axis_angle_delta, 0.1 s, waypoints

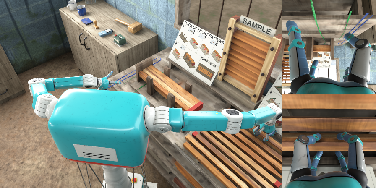R 254 -834 865, 7 -6 -100, 100 4 7, 56, tips 0 -35 123, 35 0 123, 0 35 123, -35 0 123. L 496 94 933, 56 -53 -64, 16 82 -54, 100, tips 0 57 123, 90 0 114, 0 -57 123, -90 0 114. Base. Camera -686 -356 2093, 69 16 -71, 16 -98 -6

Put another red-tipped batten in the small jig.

right position: 0.0 0.0 0.0; gripper: 3.6; thumb: 0.0 1.2 0.0; index: -1.2 0.0 0.0; middle: 0.0 -1.2 0.0; ring: 1.1 0.0 0.1
left position: 0.0 0.0 0.0; rotation: 0.07 -0.95 0.30 0.4; gripper: 10.0; thumb: 0.0 0.0 0.0; index: 0.4 0.0 -0.4; middle: 0.0 0.0 0.0; ring: -0.4 0.0 -0.3
base: 0.0 0.0 0.0
